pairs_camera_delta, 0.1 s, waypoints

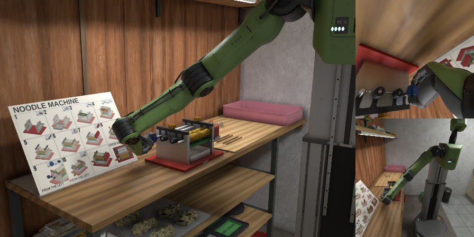R -100 79 1319, 50 -26 82, -39 79 48, 28, tips 15 26 124, 24 68 125, 6 69 125, -10 43 56. Base. Camera 469, 0 -98 -22

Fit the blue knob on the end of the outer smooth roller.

position x=+1 y=-1 z=+1 rotation rx=+0.0 ry=-0.1 rz=+0.2 grip=-14 thumb thumb_x=+1 thumb_y=+23 thumb_z=-7 index index_x=-2 index_y=-11 index_z=-3 middle middle_x=+0 middle_y=-12 middle_z=-4 ring ring_x=+0 ring_y=-1 ring_z=+1 | base forward=+0 left=+0 turn_left=+0.0
